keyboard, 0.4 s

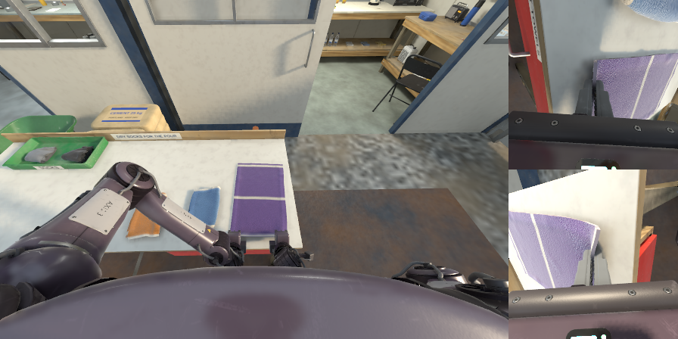R 102 750 189, 0 79 61, 0 61 -79, 3. L -75 750 189, 0 79 62, 0 -62 79, 3. Base. Head 0 54. Camera 1596, 0 81 58, 100 0 0

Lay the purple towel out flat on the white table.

R> z19 L> z19
